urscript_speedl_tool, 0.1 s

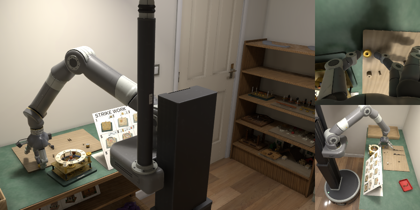R -572 810 1302, -4 100 5, -63 -6 77, 36, tips 0 -31 176, 30 122 159, 0 29 178, -30 122 159. Base. Camera 842, 1 35 94, 100 -3 0

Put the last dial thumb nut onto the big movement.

speedl(in_tool([0.000, 0.000, 0.000, 0.00, 0.00, 0.00]), a=5)
rq_move(203)
set_thumb([0.000, 0.041, 0.000])
set_index([0.000, 0.000, 0.000])
set_middle([0.000, -0.033, 0.000])
set_ring([0.000, -0.014, 0.013])
set_base([0.000, 0.000, 0.00])
